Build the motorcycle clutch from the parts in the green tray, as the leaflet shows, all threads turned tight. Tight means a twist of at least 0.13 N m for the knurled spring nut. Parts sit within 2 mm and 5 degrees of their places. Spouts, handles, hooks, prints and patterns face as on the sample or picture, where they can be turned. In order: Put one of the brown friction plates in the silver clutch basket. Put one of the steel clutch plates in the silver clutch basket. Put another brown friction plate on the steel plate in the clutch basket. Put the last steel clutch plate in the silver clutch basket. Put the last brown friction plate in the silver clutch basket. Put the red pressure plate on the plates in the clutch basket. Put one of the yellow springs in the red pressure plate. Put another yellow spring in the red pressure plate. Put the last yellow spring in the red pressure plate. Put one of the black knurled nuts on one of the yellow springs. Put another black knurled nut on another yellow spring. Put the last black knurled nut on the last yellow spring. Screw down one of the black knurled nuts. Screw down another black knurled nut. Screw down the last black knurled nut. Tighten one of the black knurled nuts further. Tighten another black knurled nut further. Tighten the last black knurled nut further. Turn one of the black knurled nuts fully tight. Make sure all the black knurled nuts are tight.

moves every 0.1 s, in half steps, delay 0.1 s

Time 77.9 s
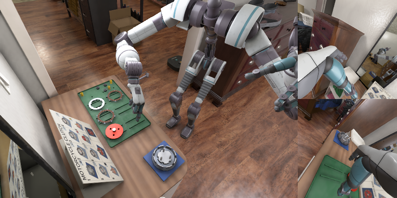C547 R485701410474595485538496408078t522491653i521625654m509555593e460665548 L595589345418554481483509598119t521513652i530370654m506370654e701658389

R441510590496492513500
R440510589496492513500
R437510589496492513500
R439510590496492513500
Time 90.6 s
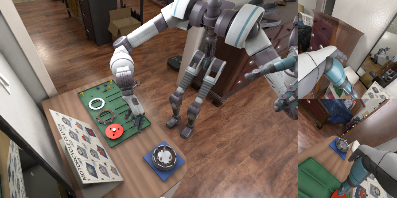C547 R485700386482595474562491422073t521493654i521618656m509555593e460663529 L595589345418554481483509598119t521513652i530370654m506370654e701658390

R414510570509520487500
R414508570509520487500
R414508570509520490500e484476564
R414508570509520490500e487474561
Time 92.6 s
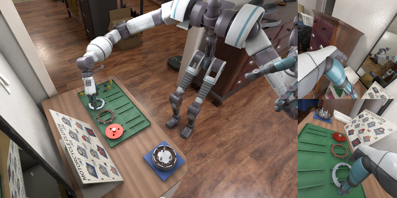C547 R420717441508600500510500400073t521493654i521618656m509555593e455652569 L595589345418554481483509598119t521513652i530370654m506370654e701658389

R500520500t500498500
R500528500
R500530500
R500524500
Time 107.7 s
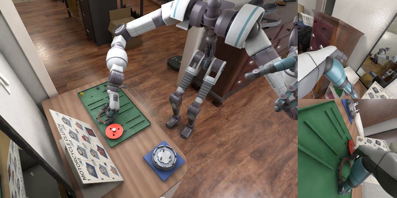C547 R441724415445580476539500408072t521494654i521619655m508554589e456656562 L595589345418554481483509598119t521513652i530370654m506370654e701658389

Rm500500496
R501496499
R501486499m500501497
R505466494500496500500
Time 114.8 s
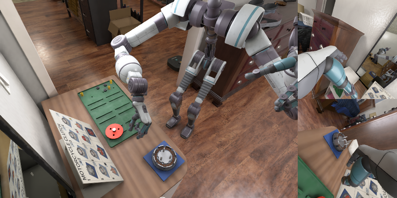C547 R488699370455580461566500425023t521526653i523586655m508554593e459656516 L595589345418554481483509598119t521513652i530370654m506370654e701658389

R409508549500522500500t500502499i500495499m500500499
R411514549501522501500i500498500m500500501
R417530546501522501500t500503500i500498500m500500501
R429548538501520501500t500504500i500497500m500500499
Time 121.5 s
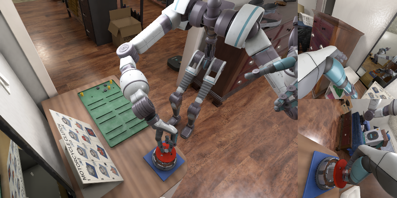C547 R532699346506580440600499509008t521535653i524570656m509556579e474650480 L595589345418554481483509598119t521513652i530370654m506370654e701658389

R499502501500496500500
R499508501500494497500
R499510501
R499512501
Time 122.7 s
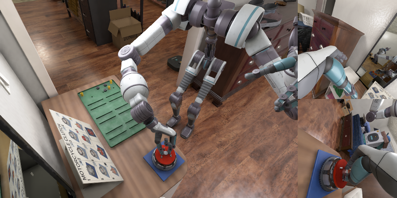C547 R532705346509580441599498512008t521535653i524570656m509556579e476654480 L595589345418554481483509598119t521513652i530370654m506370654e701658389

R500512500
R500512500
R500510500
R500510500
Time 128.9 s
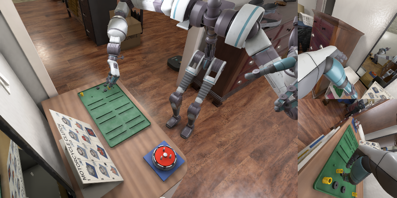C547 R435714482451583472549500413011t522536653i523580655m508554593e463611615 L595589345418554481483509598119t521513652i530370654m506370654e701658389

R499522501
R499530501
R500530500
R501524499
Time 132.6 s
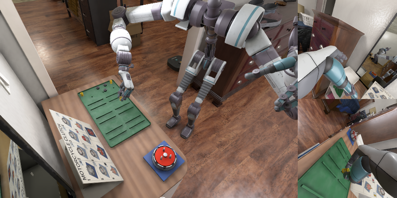C547 R465703435456583466562501421002t521542653i524575655m509555579e453634584 L595589345418554481482509598119t521513652i530370654m506370654e701658389

R557490411499492501500e492544408
R557490411500492500500e495542403
R559490410500492500500e499538401
R560492411500492500500e502534401
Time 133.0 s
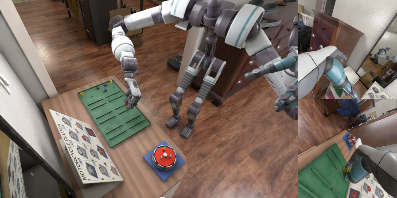C547 R480702414458583463567501425002t521542653i524575655m509555579e451645559 L595589345418554481482509598119t521513652i530370654m506370654e701658389

R559488410499492501500
R559492413500492500500
R557490411499492499500
R559490410499492499500
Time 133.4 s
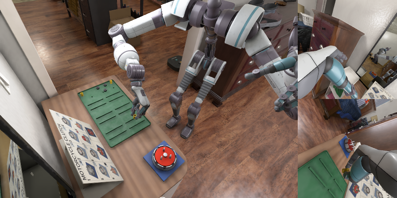C547 R490699397460583461570501429002t521542653i524575655m509555579e452650543 L595589345418554480482509598119t521513652i530370654m506370654e701658389

R559490410500492500500
R559490410499492501500e523506399
R557492411499492501500
R557492411499492499500
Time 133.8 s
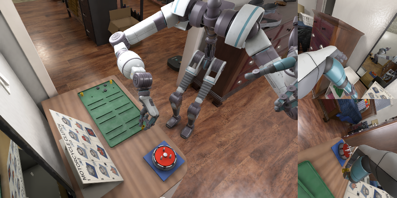C547 R503698377462583459574501433002t521542653i524575655m509555579e456653521 L595589345418554481482509598119t521513652i530370654m506370654e701657389

R559494413499492499500
R559496410499492501500
R559498410499494501500
R557502411500494500500e546494412
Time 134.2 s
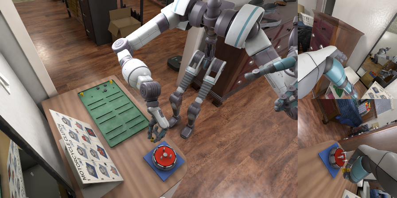C547 R516697358465583457578501437002t521542653i524575655m509555579e464654500 L595589345418554480482509598119t521513652i530370654m506370654e701657389

R553504419499494499500e545492419
R540512439
R524522465t502507498m500501500
R508514486
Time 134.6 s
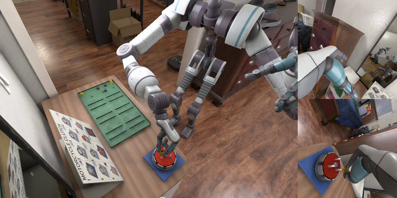C547 R526699342466583456580501440002t521542653i524575655m509555579e474653483 L595589345418554481482509598119t521513652i530370654m506370654e701658389

hold
R499500501500498500500
hold
hold
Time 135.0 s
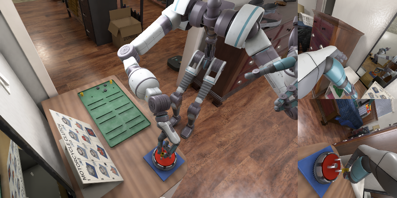C547 R526700341467583455580500440003t522542653i524575655m509556579e475654481 L595589345418554481483509598119t521513652i530370654m506370654e701658389

R499510499
R499518499
R500524500
R500524500
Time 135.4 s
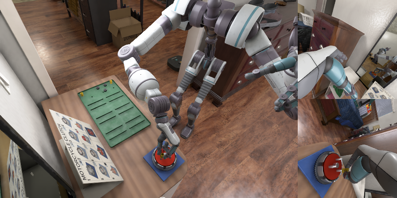C547 R526702341467583455580500441003t522542653i524575655m509556579e476655481 L595589345418554481483509598119t521513652i530370654m506370654e701658389

R500524500
R500522500
R500522500
R499522501
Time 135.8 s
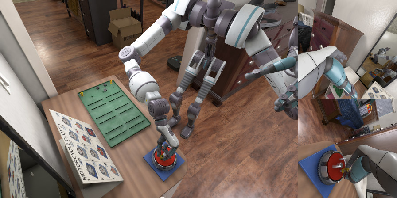C547 R526707341467583455580500441003t522542653i524575655m509556579e477657482 L595589345418554481483509598119t521513652i530370654m506370654e701658389

hold
R500504500
hold
hold
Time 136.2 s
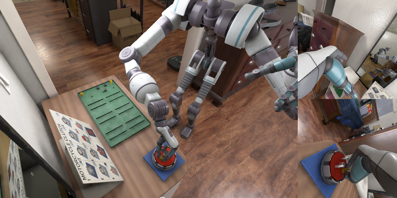C547 R526710341467583455580500441003t522542653i524575655m509556579e477658482 L595589345418554481483509598119t521513652i530370654m506370654e701658389

Rt501506499i501493498
Rt500502500i500498500
Rt500499500i500501500
hold
Rt500499500i500501500
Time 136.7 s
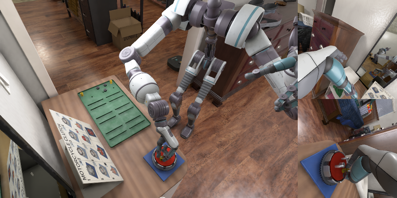C547 R526710341467583455580500441004t522541653i524575655m509556579e477658482 L595589345418554481483509598119t521513652i530370654m506370654e701658389

Rt500499500i500501500
Rt500497500i499503500
Rt500497500
Ri499503500m500499502
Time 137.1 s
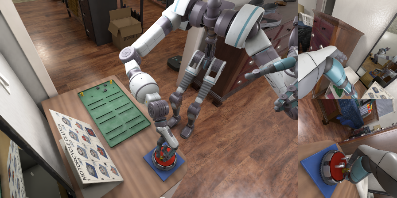C547 R526710341467583455580500441007t521539653i524577655m509556579e477658482 L595589345418554481483509598119t521513652i530370654m506370654e701658389

Rt500498500i500502500m500501505
Rm500500506
Rm500499509
R500498500t500499500m500498507
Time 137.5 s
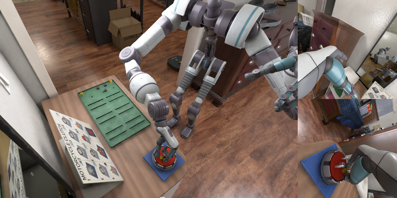C547 R526710341467583455580500441011t521537653i523580655m509556583e477658482 L595589345418554481483509598119t521513652i530370654m506370654e701658389

R500484500m500500504
R497466503m500500503
R484446515m500500503
R466436531
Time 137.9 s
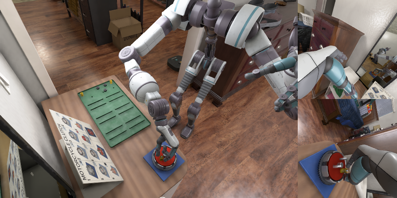C547 R526706341467583455580500441011t521536653i523580655m509555590e477657482 L595589345418554481483509598119t521513652i530370654m506370654e701658389

R443452550499498501500e448470553
R425482567e445478574
R417502573500498500500e445486586
R417508573500496497500
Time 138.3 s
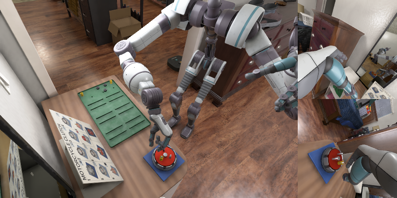C547 R515697351466582454581501441011t521536653i523580655m509554592e467651493 L595589345418554481483509598119t521513652i530370654m506370654e701658390

R417510573500496500500
R415506574
R418506574500498500500
R418506574
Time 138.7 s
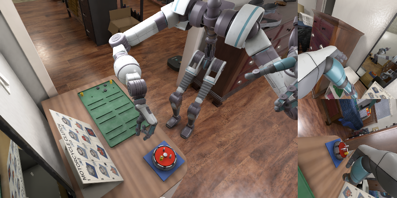C547 R495698369467582453582500443011t521536653i523580655m509554592e455649517 L595589345418554481483509598119t521513652i530370654m506370654e701658389

R417504573500496500500e471476585
R417506573e475474580
R417506573e481476580
R417506573500498500500
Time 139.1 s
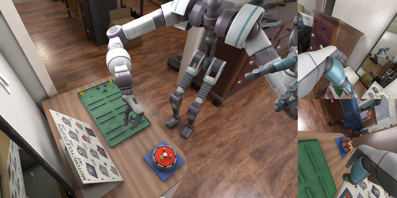C547 R480699383468582452583500445011t521536653i523580655m509554592e451645531 L595589345418554481483509598119t521513652i530370654m506370654e701658389

R417504573500496500500
R417508573
R415504571500498500500
R417506573e497482568
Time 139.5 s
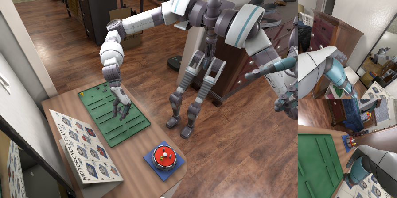C547 R462700398469581451584500446011t521536653i523580655m509554592e449642548 L595589345418554481483509598119t521513652i530370654m506370654e701658390

R418504571500496500500e498482564
R418504571e501486558
R418506574500498500500e504490555
R417504573501498501500e505488554
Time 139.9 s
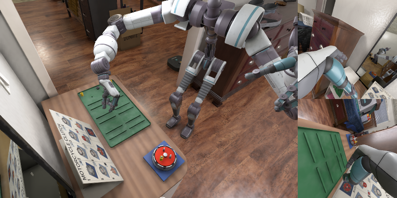C547 R442701416470581450586499449011t521536653i523580655m509554592e449638565 L595589345418554481483509598119t521513652i530370654m506370654e701658389

R417506573501498501500e506490546
R418506571500498500500e506490544
R418504571499498501500e506490538
R417506573e506492535
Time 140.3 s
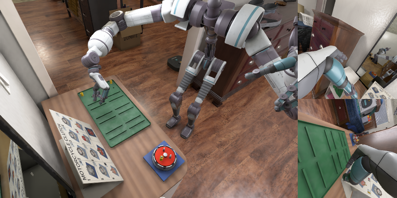C547 R427702430471581449587500450011t521536653i523580655m509554592e450636572 L595589345418554481483509598119t521513652i530370654m506370654e701658389

R417504573500498500500e505492530
R418508574500496500500e504492522
R418506571
R418510571501498501500
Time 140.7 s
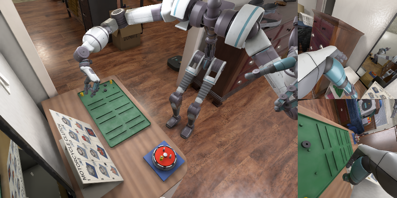C547 R409703445472581448588499452011t521536653i523580655m509554592e451635579 L595589345418554481483509598119t521513652i530370654m506370654e701658389

R425528567501498501500
R434544556
R456552539e501514487
R477544519501500501500e500508489
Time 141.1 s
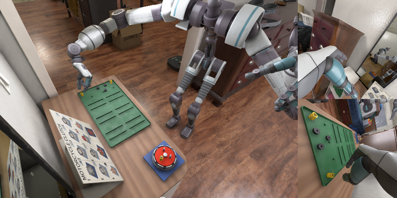C547 R393708460473580447589499454011t521536653i523580655m509554592e452637580 L595589345418554481483509598119t521513652i530370654m506370654e701658389

R492526506e500508492
hold
hold
hold
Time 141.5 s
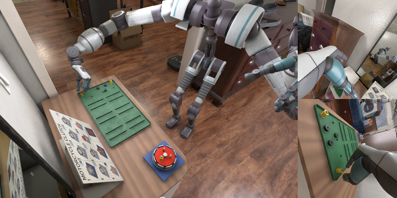C547 R390715462473580447589500454011t521536653i523580655m509554592e452639578 L595589345418554481483509598119t521513652i530370654m506370654e701658389

R500510500
R500520500
R501530499
R500530500
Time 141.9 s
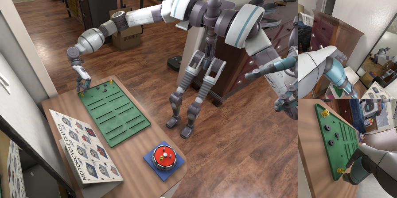C547 R390716462472581448589500454011t521536653i523580655m509554592e452639578 L595589345418554481483509598119t521513652i530370654m506370654e701658389

R500526500
R500516500
hold
hold
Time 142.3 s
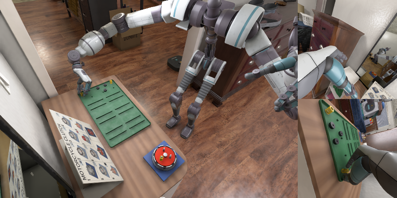C547 R390722462473581447589500454011t521536653i523580655m509554592e453642576 L595589345418554481483509598119t521513652i530370654m506370654e701658389

hold
Rt500503500i500496500
Rt500504500i500495500
Rt500504500i500494500
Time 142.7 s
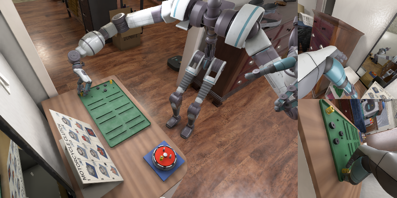C547 R390722462472581448589500454009t521537653i523579655m509554592e453642576 L595589345418554481483509598119t521513652i530370654m506370654e701658389

Rt500504500i501494500
Rt500504500i501494500
Rt500501500i500498499
Rt501504499i501495498m500500499
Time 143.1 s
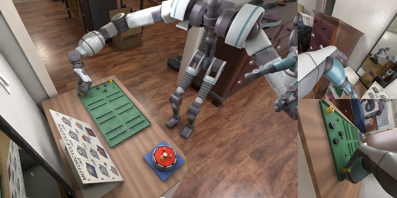C547 R390722462472581448589500454004t521540654i524574656m509555592e453642576 L595589345418554481483509598119t521513652i530370654m506370654e701658389

Rt501508497i501492497m500499496
Rt501509497i501491497
Rt501510497i501491497m500500496
Rt501509498m500500496
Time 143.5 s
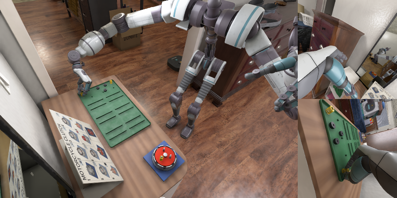C547 R390722462472581448589500454002t521541653i524573655m509554589e453642576 L595589345418554481483509598119t521513652i530370654m506370654e701658389

Rm500500496
Rm500500496
R501494499
R501484499m500500496
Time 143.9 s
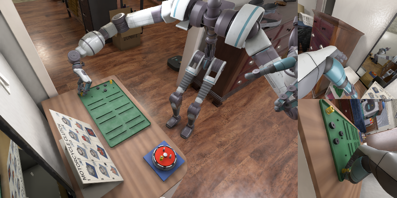C547 R390722462472581448589500454002t521540653i524573655m509554584e453642576 L595589345418554481483509598119t521513652i530370654m506370654e701658389

R505464494
R516442488e495470517
R536436473m500501498e495468520
R558448455e496476516
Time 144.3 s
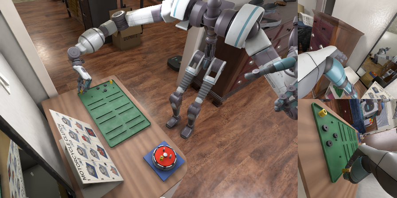C547 R392713460472580448589500454002t521540653i524573655m509554581e452639578 L595589345418554481483509598119t521513652i530370654m506370654e701658389

R577470440e497490506
R581480436e499496499
R584490436499500499500e500502492
R585492434e498504487
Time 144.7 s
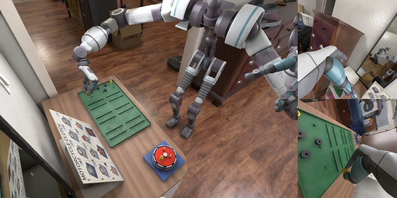C547 R408706448472581448588501453003t521540653i524573655m509555580e452635580 L595589345418554481483509598119t521513652i530370654m506370654e701658389

R585492434e496506480
R585492434e495508476
R584490433e495508470
R585492434e494510468
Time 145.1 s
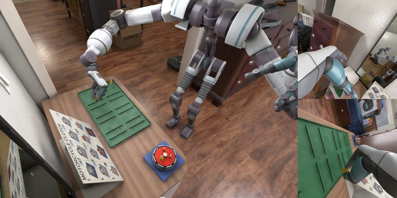C547 R427705434472580448588500453003t521540653i524573655m509555580e451636576 L595589345418554481483509598119t521513652i530370654m506370654e701658389

R584490433e494508462
R587492436e495510458
R585488434e495508455
R585492434t502510498i501492498m500501499e495510449
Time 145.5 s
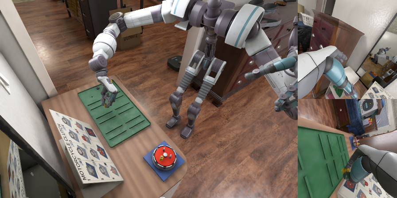C547 R445703419472580448588500453003t521540653i524573655m509555580e450638568 L595589345418554481483509598119t521513652i530370654m506370654e701658389

R584492433e496512445
R585492434e496512442
R584490436e499510439
R585492437500500500500e502514436
